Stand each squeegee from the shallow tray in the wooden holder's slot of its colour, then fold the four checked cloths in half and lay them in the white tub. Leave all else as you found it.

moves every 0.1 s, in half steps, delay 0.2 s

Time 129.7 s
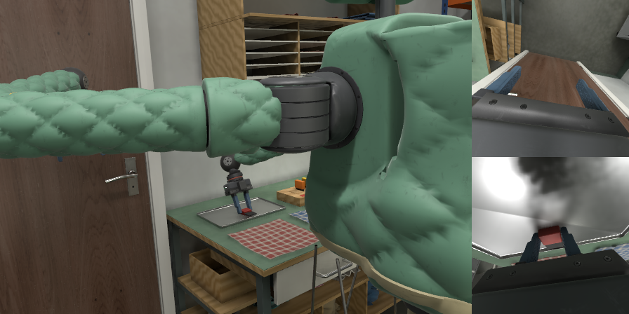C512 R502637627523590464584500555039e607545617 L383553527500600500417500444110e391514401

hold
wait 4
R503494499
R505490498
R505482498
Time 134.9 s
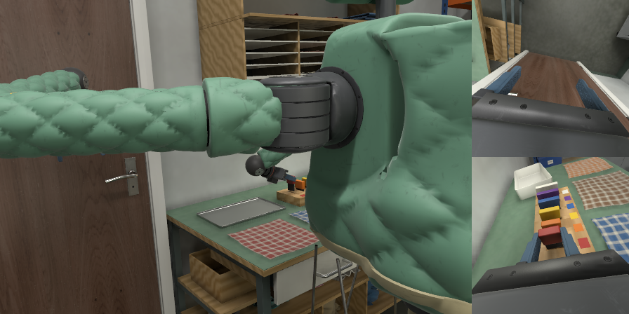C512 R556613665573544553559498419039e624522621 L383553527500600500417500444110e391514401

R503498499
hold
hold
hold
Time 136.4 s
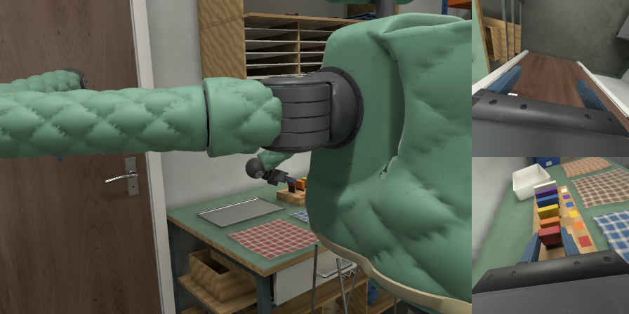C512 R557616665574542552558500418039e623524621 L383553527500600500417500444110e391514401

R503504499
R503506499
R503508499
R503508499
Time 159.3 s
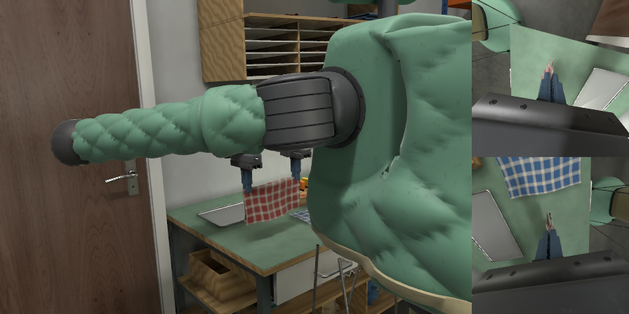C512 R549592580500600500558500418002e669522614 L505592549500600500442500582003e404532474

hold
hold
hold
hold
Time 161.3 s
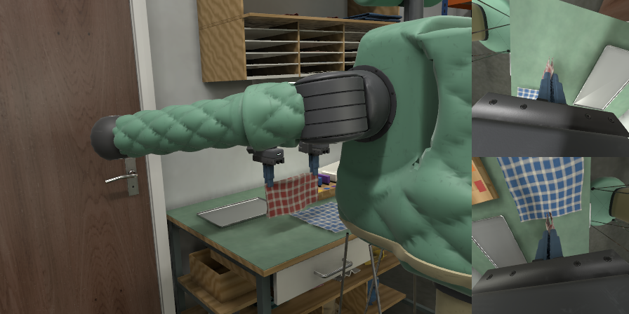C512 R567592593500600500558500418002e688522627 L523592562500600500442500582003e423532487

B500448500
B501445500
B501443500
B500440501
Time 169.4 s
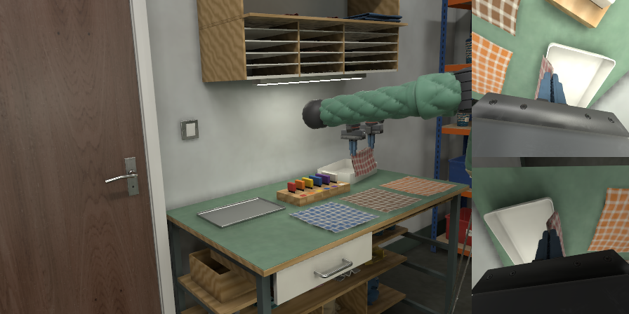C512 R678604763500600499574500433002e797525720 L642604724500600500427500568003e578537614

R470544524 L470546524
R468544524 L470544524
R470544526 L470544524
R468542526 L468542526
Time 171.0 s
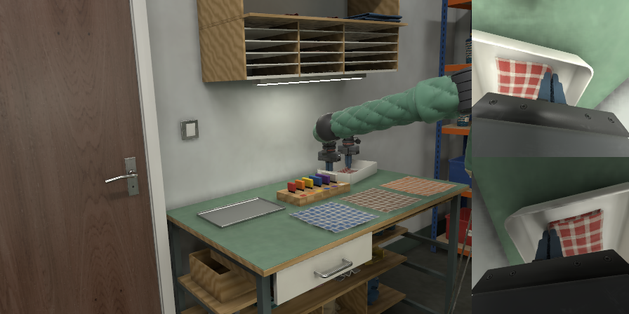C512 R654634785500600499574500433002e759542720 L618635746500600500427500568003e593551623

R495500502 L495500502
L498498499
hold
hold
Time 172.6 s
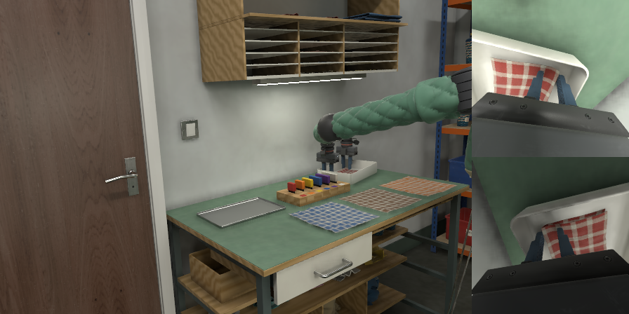C512 R652636787500600500574500432027e756543719 L616636747500600500426500567028e595552624

R501468498 L502470496
R500464496 L502464496
R502460496 L499462497
R499460497e475490498 L499460497e515486515
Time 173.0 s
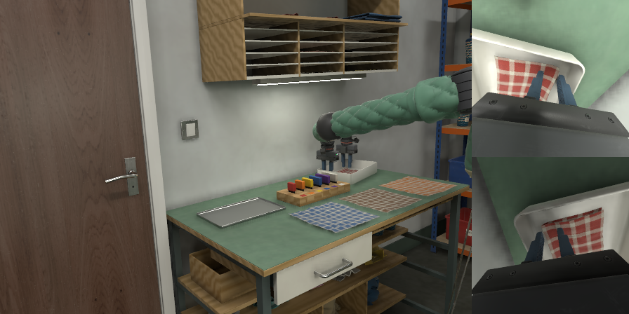C512 R652632787500600500574500433027e757542720 L616632747500600500426500567028e593550624

R499460497 L499460497
R499460497 L499458497
R499458497 L500460496
R500462496 L502462496
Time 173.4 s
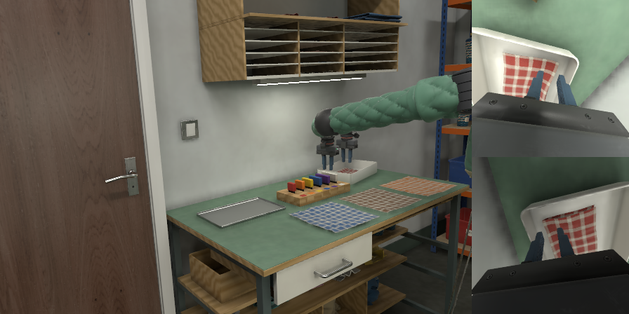C512 R653626787500600500574500433027e758537721 L616626747500600500426500567028e591546624

R500466496 L501466498
R502474496 L501474498
R501482498 L500482496
R501490498
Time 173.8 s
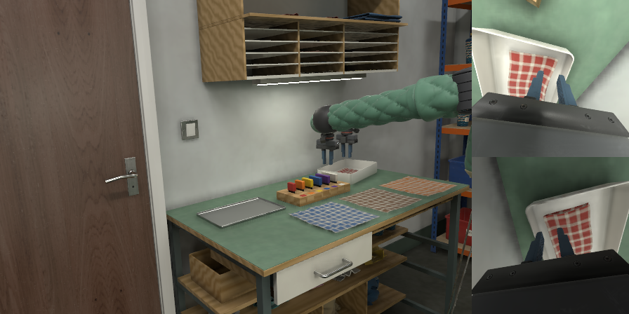C512 R652618787500600500574500432027e760534721 L616619747500600500426500567028e590543623

L499496497
hold
hold
hold
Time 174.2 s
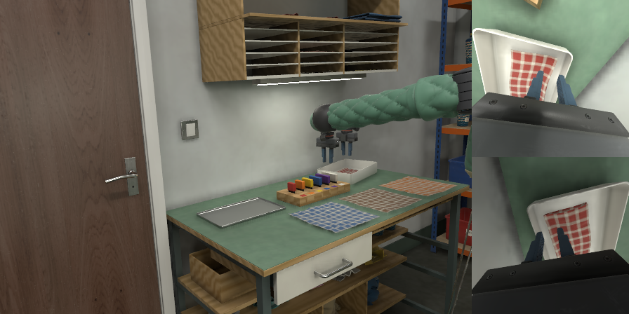C512 R652616787500600500574500432027e760533721 L616616747500600500426500567028e590542623

hold
R502494496
L502494496
hold
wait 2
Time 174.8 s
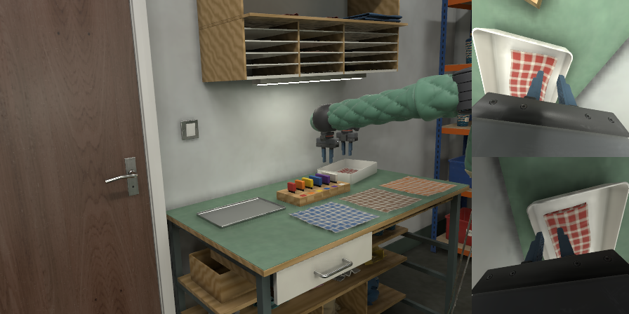C512 R653616787500600500574500432027e760533721 L616616747500600500426500567028e590542623

R503496493500500500523 L502498494500500500523
R506496490 L506498492
R512496486 L511496485500502500500
R517496479 L517496481
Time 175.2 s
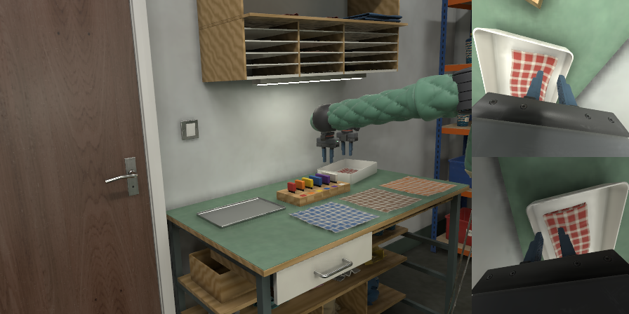C512 R653616786500600499574500432041e761533721 L617616747500600500426500567040e589542623

R526496474500502500500e509504499 L523496477500502500500
R532496470500504500500 L529496473500502500500
R537494463500504500500 L535496467500504500500e503506499
R544498456500504500500 L542500461501504498500e499510497
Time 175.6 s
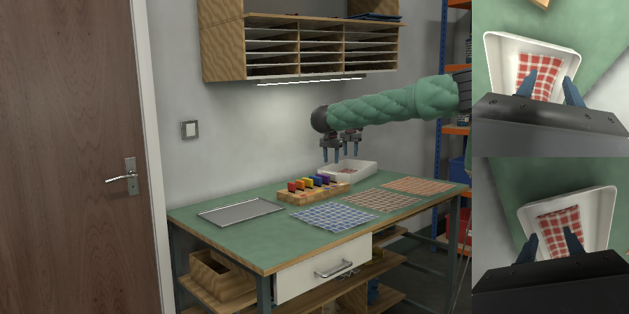C512 R657616783500600500573500432050e767533722 L620616744500600500427500568051e588542621

R551498450500504500500 L548498457501506498500
R555498447500504500500 L550498454500506500500
R558498444500504500500e549502497 L553498451500506500500
R561498443500506500500 L554500449500504500500
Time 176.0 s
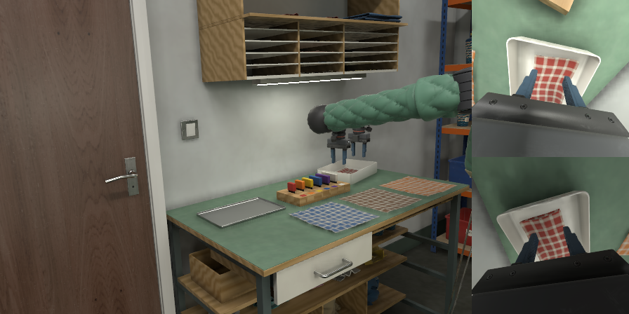C512 R667616773499600500571500430050e779532722 L629616736500600500429500571051e584542618

R558498444498506499500 L551500450500504500500
R559500442498504499500 L551500450500506500500e501510498
R559500442498504499500 L554500449498506499500e504508502
R559500442500506500500 L554500449498506499500e506510502
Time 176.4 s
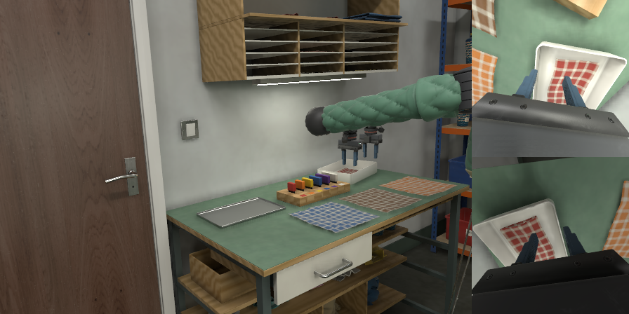C512 R680616762499600500568500427050e795530720 L641617726500600500432499573051e581544615

R557500441501506498500 L554500449
R556500443501504498500 L549500449500506500500
R554502444498504499500e542500487 L547502450500506500500
R556502443498506499500 L549502449500506500500
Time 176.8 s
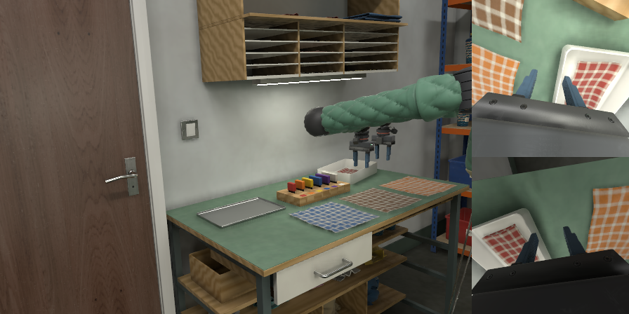C512 R692617750500600501566501425050e809530717 L652617715500600500435500576051e579544613

R556500443 L552504448
R556504443500504500500 L550506447501504498500e507514503
R557508441500504500500 L550510447e507514503
R554510442500504500500 L549512451500504500500
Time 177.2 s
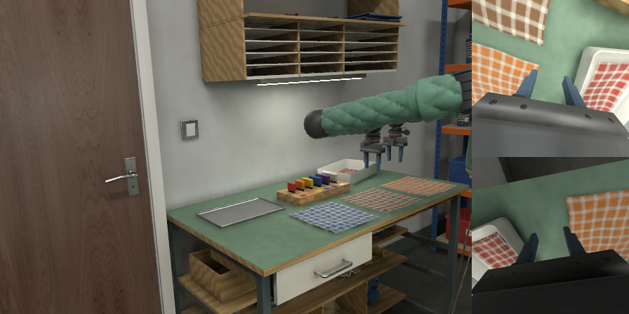C512 R702618740500600500563500423050e822529713 L661618707499600500437499578051e578546612

R554514442 L549516449
R554518442498504499500 L548520448498502499500
R552522444 L548522448498504499500
R551524445500504500500e534502480 L547522450
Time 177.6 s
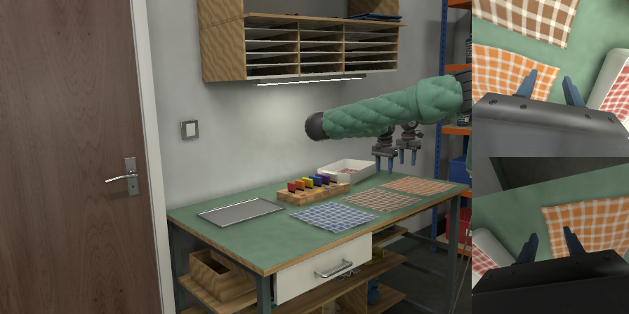C512 R715621727500600501561501421050e834530707 L673622695500600501439499579051e579549612

R548524448 L541522454500502500500
R542522452500502500500 L537520459500502500500
R534518460 L530518465e512512507
R530516465500502500500 L528516468500502500500e512512507
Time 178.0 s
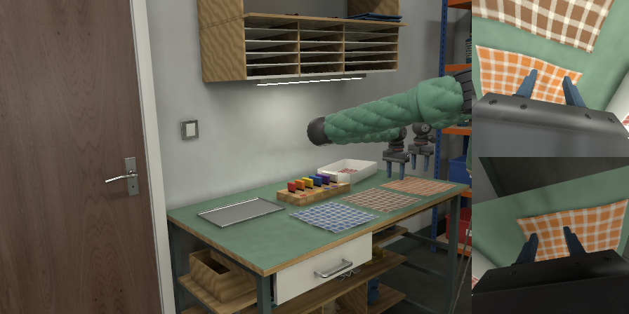C512 R726626717500600500559501419050e844530702 L682627686500600500441500581051e581554612

R524512473 L522510474
R518510477498502499500 L517508479500502500500
R512504486 L511504485
R508502490 L506502490
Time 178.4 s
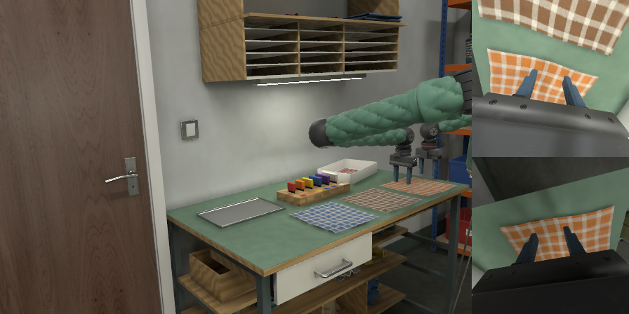C512 R731630711499600500558501419050e849531698 L687630680500600500442500581051e582556613

hold
hold
hold
hold
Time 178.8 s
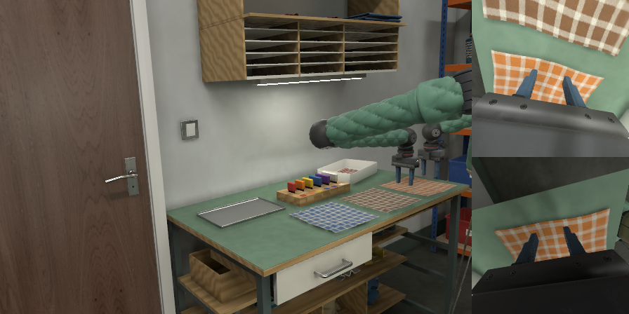C512 R733631709500600500558500418050e851531697 L689631679500600500442500582051e583557613

hold
L498498499
R497496497
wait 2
R501498498
hold
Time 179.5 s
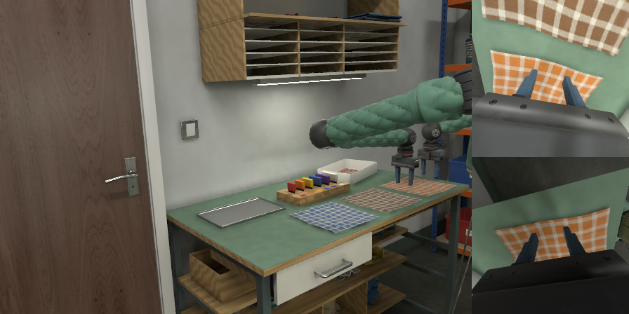C512 R733631709500600500558500418050e850531697 L689631679500600500442500582051e583557613

R499502497 L499502497
R499506497 L500506496
R499508497 L500510496
R499508497 L499508497
R499508497 L501508498
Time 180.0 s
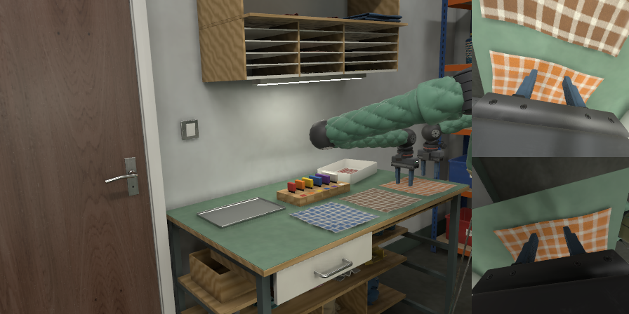C512 R733632709500600500558500419050e850531697 L688632679500600500442500582051e583557612

R500510496 L502508496
R500510496 L500508496
R499508497 L499508497
R498508499503500499500 L499508497
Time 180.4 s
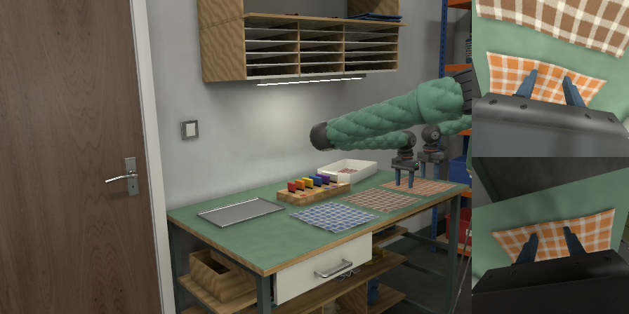C512 R733635709500600500558500418050e849532698 L689635679500600500442500582051e583559612

R499508497 L500508496
R499506497 L500506496
hold
hold
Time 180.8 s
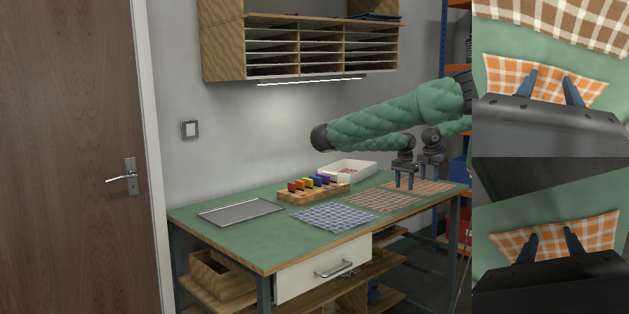C512 R732637709500600500558500419050e848533698 L688637678500600500442500582051e584560612

hold
L499498497
R499500497 L499502497
R499502497 L499504497
R499502497 L501504498
R500502496 L501502498
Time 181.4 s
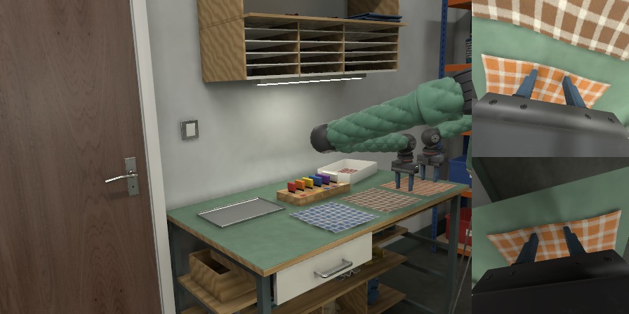C512 R732638709500600500558500418050e848533698 L688638678500600500442500582051e584561612

R500502496 L499502497
R500502496500500500495 L499502497501500498494
hold
L499504497
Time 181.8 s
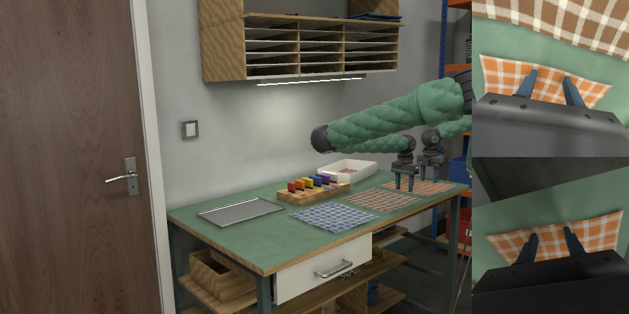C512 R732639709500600501558500418050e848534698 L688639678500600500442500582051e584561612

R501502498
R501502498500500500494 L499502497500500500494
hold
hold
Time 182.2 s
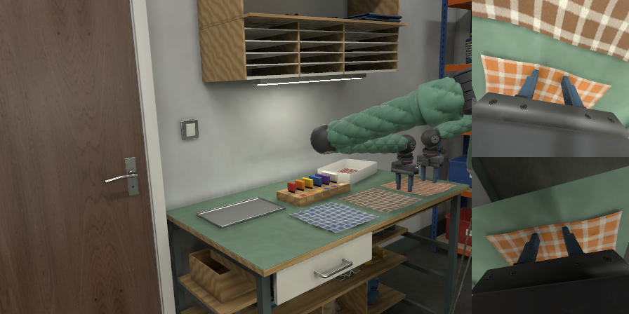C512 R732639709500600500558500419046e848534698 L689639678500600500442500582046e584561611

hold
R499502497500500500494 L499502497500500500494
R499500497
R499500497500500500497
hold
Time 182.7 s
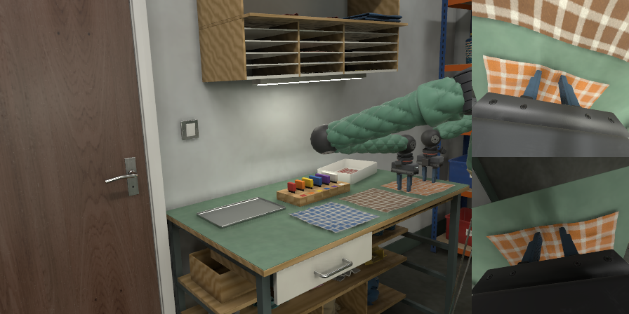C512 R732639709500600500558500419035e848534698 L688639678500600500442500582035e584561611

R501502498500500500496 L499502497500500500494
hold
L499502497500500500497
R502500496
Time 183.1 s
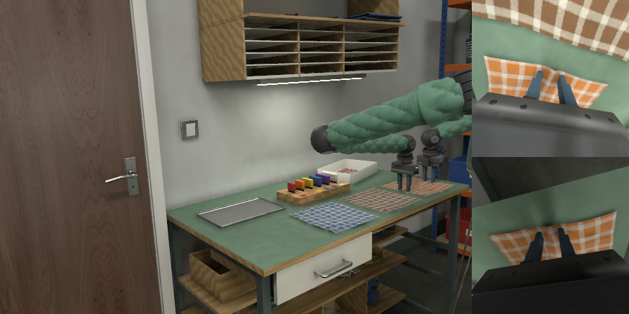C512 R732639709500600500558500419029e848534699 L688639678500600500442500582030e584561611

R500502496500500500494 L499502497500500500496
hold
R499502497500500500497 L499502497500500500497
hold
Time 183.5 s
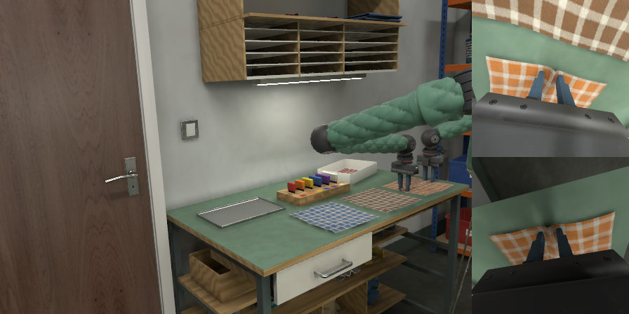C512 R732639709500600500558500419024e848534698 L688639678500600500442500582024e584561611

R501500498500500500496 L501502498500500500496
hold
R502502496
hold
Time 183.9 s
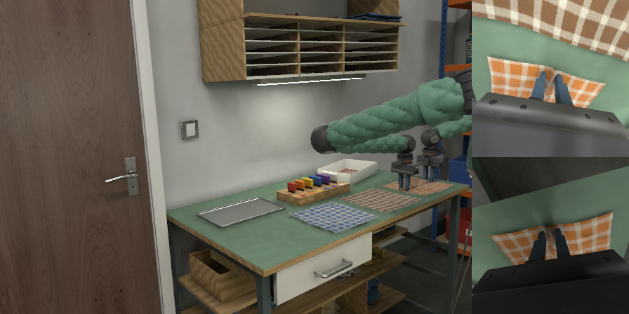C512 R732639709500600500558500419018e848534699 L688639678500600500442500582019e584561611

R500502496500500500495 L500502496500500500495
hold
L499502497500500500497
hold
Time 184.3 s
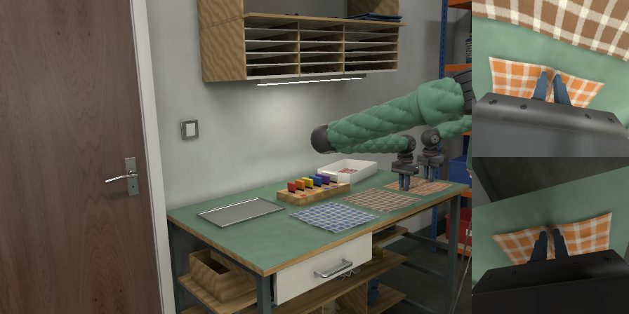C512 R732639709500600500558500419014e848534698 L689639678500600500442500582014e584561612

R501500498500500500493 L499502497501500498494
R501502498500500500493 L499504497501500498494
R501502498500500500495 L500502496500500500500
hold
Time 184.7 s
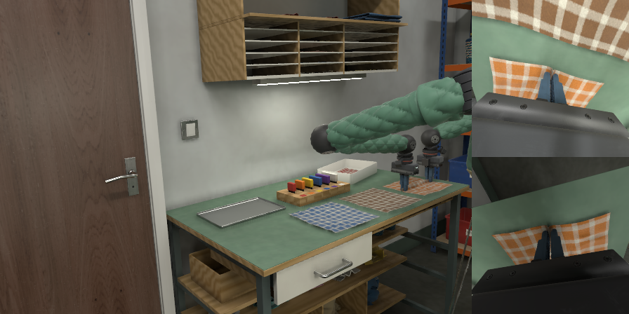C512 R732639709500600500558500419005e848534698 L688639678500600500442500582004e584561611

hold
hold
L499504497
hold
L499502497
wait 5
L500504496
hold
L500502496
hold
hold
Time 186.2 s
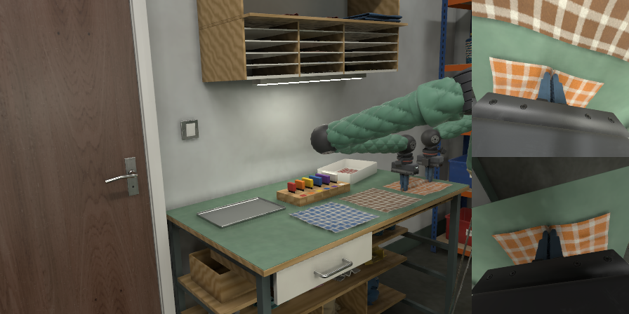C512 R732639709500600500558500419002e848534698 L688639678500600500442500582003e584561611

hold
hold
L499504497
hold
L500502496
hold
hold
hold
L500504496
hold
hold
L499502497
hold
hold
hold
L500504496
hold
L500502496
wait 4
L500504496
hold
hold
L500502496
hold
hold
hold
L500504496
hold
hold
L500502496
hold
hold
R499498497 L500500496
R499496497 L500498496
R501490498 L500492496
R501482498 L500484496
R500476496 L499476497
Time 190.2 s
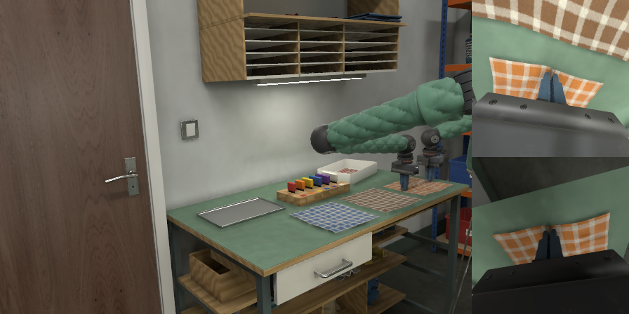C512 R732639709500600500558500419002e848534698 L688639678500600500442500582003e584562611

R500472496 L501470498
R501466498 L501466498
R501462498 L502464496
R499458497 L499460497
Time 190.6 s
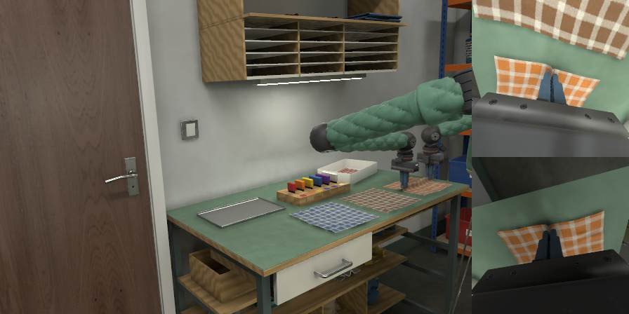C512 R732635709500600500558500419002e849533698 L688635678500600500442500582003e583560612

R499458497 L499458497
R499458497 L499456497
R499458497 L499458497
R499456497 L499458497
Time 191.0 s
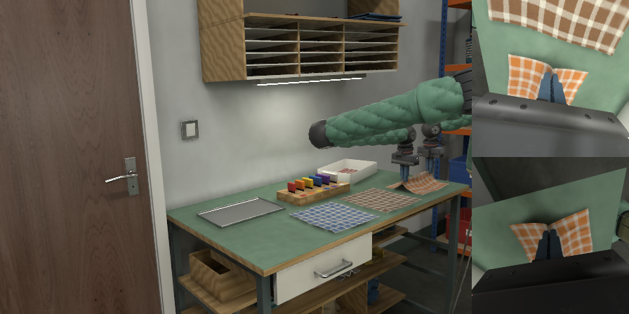C512 R732627709500600500558500419002e851530697 L688627678500600500442500582003e582556612

R499458497 L501458498e501478509
R502458496 L501458498e501476509
R502458496 L499458497
R501456498 L500458496
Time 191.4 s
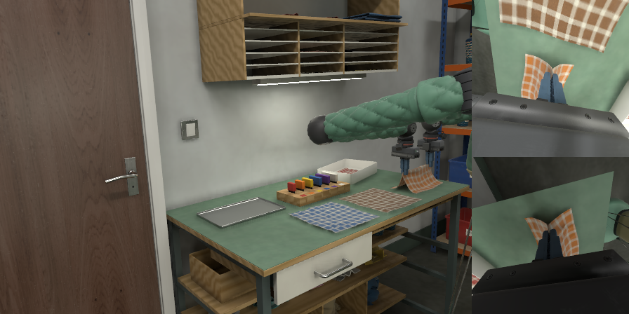C512 R732618709500600500558500419002e853528696 L688619678500600500442500582003e581552613

R499458497 L500458496
R499456497 L499456497
R499458497 L499458497
R499456497 L501458498
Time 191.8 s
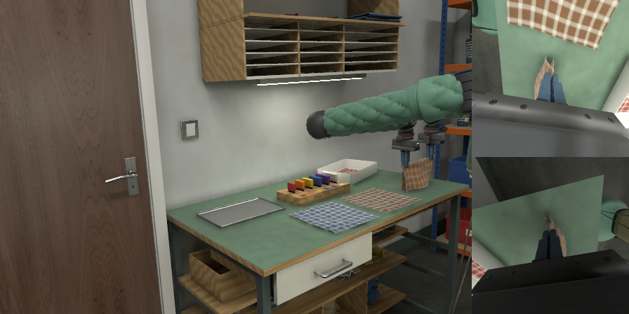C512 R732610709500600500558500419002e854526694 L689610678500600500442500582003e580547614

R499458497e498484504 L499458497
R501458498e494486504 L499456497
R499460497 L500460496
R500464496 L502464496
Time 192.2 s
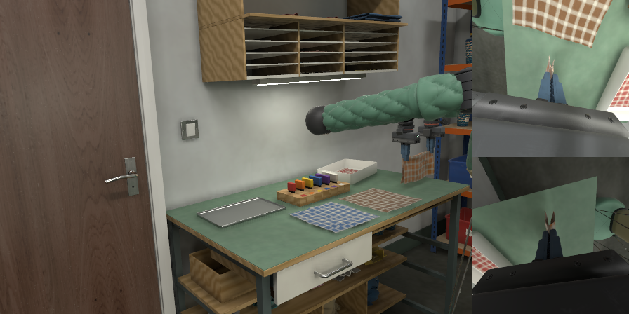C512 R732602709500600500558500419002e855523694 L688602678500600500442500582003e580543614

R500468496 L501470498
R501474498 L499474497
R499480497 L499480497
R499484497 L499486497
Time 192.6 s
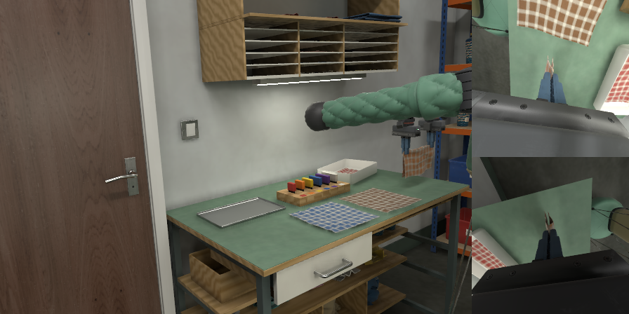C512 R732594709500600500558500419002e856522693 L689595678500600500442500582003e580539615

L499490497
R499494497
hold
hold
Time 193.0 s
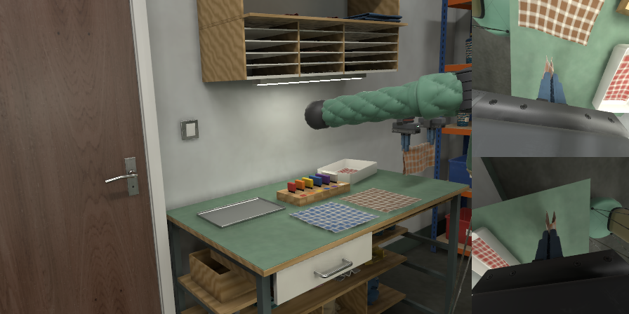C512 R732592709500600500558500419002e856521693 L688592678500600500442500582003e579538615

hold
hold
hold
hold
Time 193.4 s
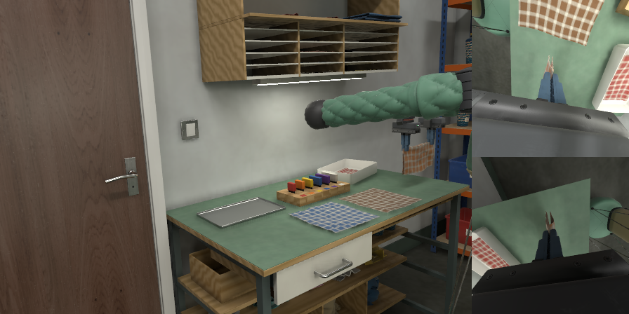C512 R732592709500600500558500419002e856521693 L688592678500600500442500582003e579538615

hold
hold
hold
hold
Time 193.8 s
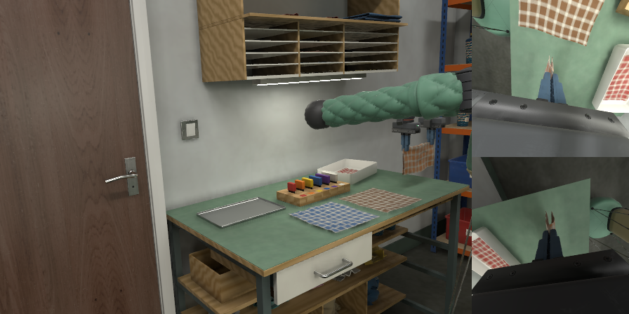C512 R732592709500600500558500419002e856521693 L688592678500600500442500582003e579538615

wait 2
R498496499 L499498497
R495496502 L496498500
R490496509500498500500 L491498505500498500500
R486496514 L487496510500496500500e503496503
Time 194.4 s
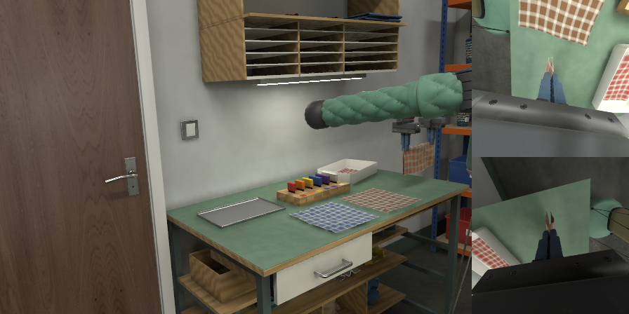C512 R732592709500600500558500419002e856521693 L688592678500600500442500582003e579538615

R479496519500496500500 L484496513500496500500
R475496524502496501500 L480496516502496501500
R469498528502494501500 L476498520502494501500
R466498536500492500500 L472498525500492500500
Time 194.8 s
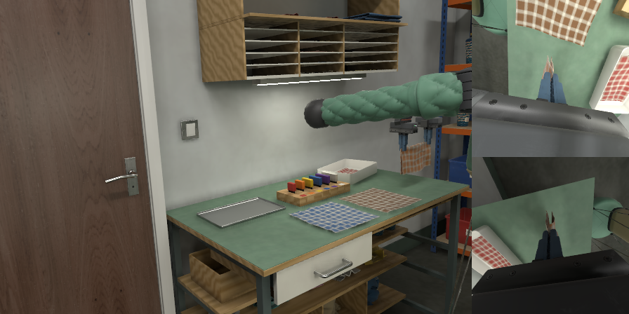C512 R729592712500600500559500420002e853521696 L686592681500600500441500581003e579537615

R460498540500492500500e447500534 L469498528500492500500
R455498546500492500500e442498536 L465498533500492500500
R450496546502490501500 L462498534500490500500
R450496548502490501500 L462498534502490501500
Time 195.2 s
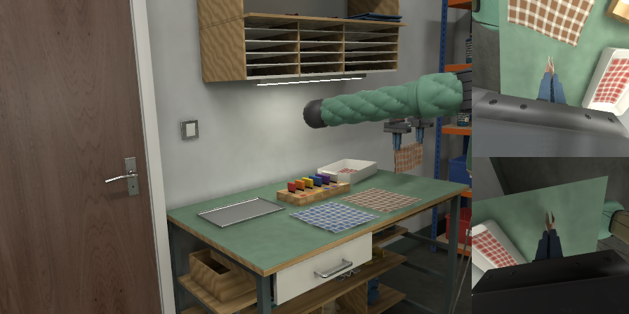C512 R722592720500600500563500423002e846522701 L681592686500600500437500577003e578537614

R452498547502490501500 L463498532502490501500
R450498546500490500500 L462498534502490501500
R450500546500490500500 L462498534500490500500
R450500546503492499500e436502530 L462500534500492500500e503498503
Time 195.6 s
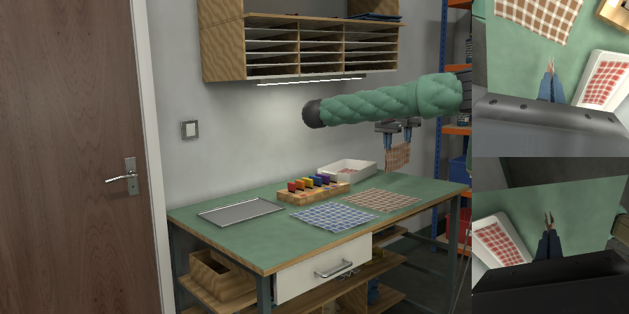C512 R712592731500600500568500427002e836522707 L673592694500600500432500573003e576536612

R451500545503492499500e436504528 L462500534500494500500
R452500543e437502526 L459500537502494501500
R454504542 L458502539
R455506540 L456506538
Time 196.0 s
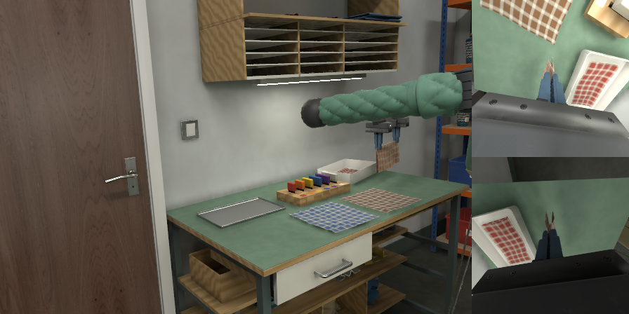C512 R702593741500600500573500432002e824522712 L665593702500600500427500569003e576535612

R453508539 L455510540
R456512538 L456514538
R456514538 L456516538
R457516536 L457516536
